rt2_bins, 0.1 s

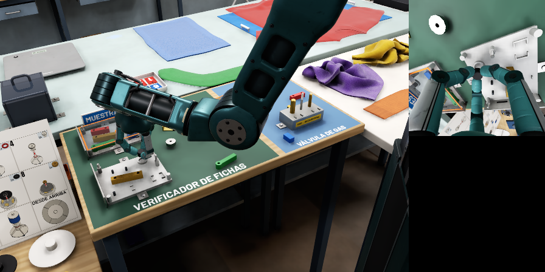R 494 -134 926, 12 -12 -99, 16 98 -10, 12, tips 0 -13 152, 13 8 152, -13 8 152. Base. Camera 105 513 1479, 26 -77 -58, -96 -27 -6

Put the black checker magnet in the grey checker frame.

0 128 128 127 128 128 128 255 128 128 128 128 128 128 128 128 128 128 128 128
